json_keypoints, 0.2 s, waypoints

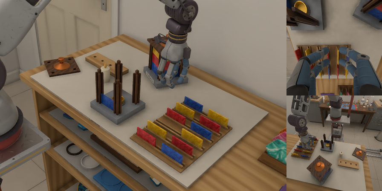R 772 -154 1005, -1 1 -100, 100 0 -1, 25, tips 18 -20 146, 18 20 146, -18 20 146, -18 -20 146. Camera -44 -733 1624, 62 54 -57, 68 -73 5
{"arm": {"points": [773.9, -155.0, 1125.4, 750.1, -154.0, 1005.7, 794.8, -153.8, 1005.2], "thumb": [18.4, -20.4, 146.4], "index": [18.4, 20.4, 146.2], "middle": [-18.4, 20.4, 146.2], "ring": [-18.4, -20.4, 146.3]}}

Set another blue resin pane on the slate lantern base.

{"arm": {"points": [809.8, -186.1, 1096.5, 786.8, -185.5, 976.6, 831.6, -185.6, 976.4], "thumb": [18.4, -20.2, 146.2], "index": [18.4, 20.5, 146.1], "middle": [-18.4, 19.8, 146.1], "ring": [-18.4, -20.6, 146.1]}}
